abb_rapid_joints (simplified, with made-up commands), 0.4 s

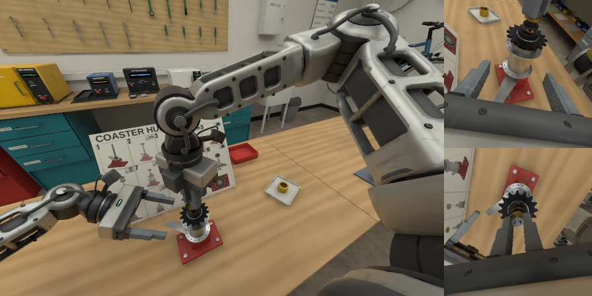R joints 122 29 -111 120 -67 73 140, 337 -77 190, 0 0 -100, -85 -53 0, 16. L joints 63 38 -79 95 -44 59 -81, 372 -11 124, -37 -85 -37, -92 40 0, 80. Torso joints 433. Base. Camera 119 -40 475, 74 -38 -56, -45 -89 0
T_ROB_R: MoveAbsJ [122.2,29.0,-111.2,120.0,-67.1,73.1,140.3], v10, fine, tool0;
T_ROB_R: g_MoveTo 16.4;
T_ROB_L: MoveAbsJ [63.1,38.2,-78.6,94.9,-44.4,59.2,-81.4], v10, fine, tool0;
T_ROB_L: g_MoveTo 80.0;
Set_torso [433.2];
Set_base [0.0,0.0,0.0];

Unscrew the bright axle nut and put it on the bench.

T_ROB_R: MoveAbsJ [115.9,30.7,-104.5,119.9,-70.8,78.7,90.4], v80, fine, tool0;
T_ROB_R: g_MoveTo 9.3;
Set_base [-0.2,0.0,0.0];
